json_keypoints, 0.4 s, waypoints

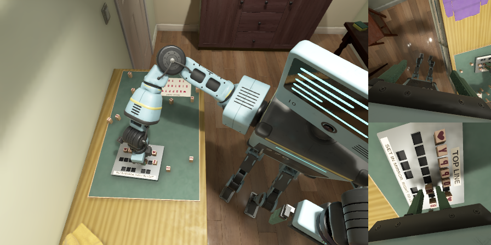R 384 -537 63, 1 1 -100, -90 -43 -1, 31. L 432 10 446, 0 0 -100, 0 -100 0, 110. Base. Camera 596 -184 949, -46 -29 -84, -54 84 0
{"right": {"points": [382.4, -538.0, 183.4, 406.7, -526.2, 63.7, 360.4, -548.2, 63.1]}, "left": {"points": [432.1, 9.6, 565.7, 432.3, -55.4, 445.7, 432.1, 74.6, 445.7]}, "base": [0.0, 0.0, 0.000]}

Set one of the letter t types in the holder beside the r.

{"right": {"points": [347.0, -556.9, 207.7, 366.6, -539.2, 87.8, 329.3, -574.4, 87.5]}, "left": {"points": [432.1, 9.6, 565.8, 432.2, -55.4, 445.8, 432.1, 74.6, 445.8]}, "base": [-0.1, 0.0, 0.000]}
